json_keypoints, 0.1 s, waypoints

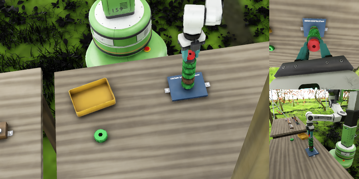R 786 202 238, 1 0 -100, -16 99 -1, 38. Base. Camera 1765 -123 1522, -56 5 -83, 18 98 -6
{"arm": {"points": [784.9, 202.7, 357.9, 790.6, 173.8, 238.1, 781.4, 230.8, 237.8]}, "base": [0.0, 0.0, 0.000]}

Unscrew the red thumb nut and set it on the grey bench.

{"arm": {"points": [782.4, 203.4, 358.2, 786.2, 178.7, 238.2, 778.0, 227.9, 238.2]}, "base": [0.6, -0.3, 0.000]}
